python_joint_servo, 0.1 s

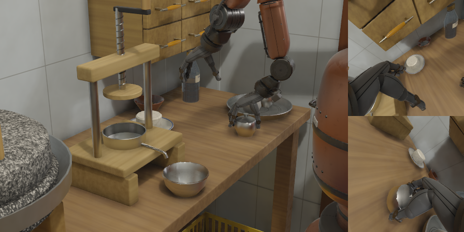R joints -2 73 -15 122 0 -51 -10, 412 -139 34, 0 0 -100, 100 9 0, 69, tips 12 -2 105, 17 85 106, 4 74 105, -11 76 102. L joints -28 53 -19 107 -19 -7 32, 520 -11 219, -11 -22 -97, -99 11 9, 81, tips 13 10 103, 18 -89 104, 3 -89 105, -11 -90 102. Torso joints 211. Camera 160 1350 647, 29 -89 -36, -95 -31 -1
right.servo_j([-0.028, 1.274, -0.256, 2.122, -0.001, -0.898, -0.176])
right.gripper.move(0.069)
right.move_thumb(0.012, -0.002, 0.105)
right.move_index(0.017, 0.085, 0.106)
right.move_middle(0.004, 0.074, 0.105)
right.move_ring(-0.011, 0.076, 0.102)
left.servo_j([-0.493, 0.933, -0.338, 1.860, -0.327, -0.116, 0.567])
left.gripper.move(0.081)
left.move_thumb(0.013, 0.010, 0.103)
left.move_index(0.018, -0.089, 0.104)
left.move_middle(0.003, -0.089, 0.105)
left.move_ring(-0.011, -0.090, 0.102)
torso.move(0.211)

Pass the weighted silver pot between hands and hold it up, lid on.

right.servo_j([-0.031, 1.273, -0.256, 2.124, 0.002, -0.899, -0.177])
right.gripper.move(0.061)
right.move_thumb(0.013, 0.009, 0.105)
right.move_index(0.017, 0.082, 0.107)
right.move_middle(0.004, 0.072, 0.105)
left.servo_j([-0.183, 0.897, -0.041, 1.853, -0.471, -0.075, 0.516])
